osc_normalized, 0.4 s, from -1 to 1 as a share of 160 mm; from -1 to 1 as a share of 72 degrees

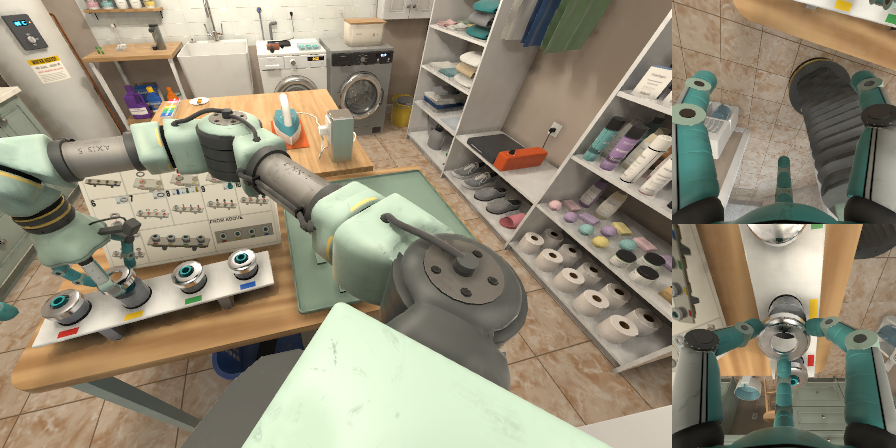R 572 -95 133, 0 -1 -100, -24 97 -1, 52, tips 0 -34 146, 29 17 146, -30 17 146. L 484 90 261, 0 0 -100, 0 -100 0, 142, tips 0 82 147, 71 -41 147, -71 -41 147. Base. Head -59 45. Camera 69 -69 558, 36 -61 -71, -86 -51 1

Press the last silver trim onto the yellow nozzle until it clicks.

[-0.003, 0.004, -0.004, 0.000, 0.000, 0.000, 0.47, 0.000, 0.000, 0.000, 0.000, 0.000, 0.000, 0.000, 0.000, 0.000, 0.000, 0.000, 0.000, 0.000, 0.000, 0.000, -1.00, 0.000, 0.000, 0.000, 0.000, 0.000, 0.000, 0.000, 0.000, 0.000, 0.000, 0.000, 0.000, 0.000, 0.000]
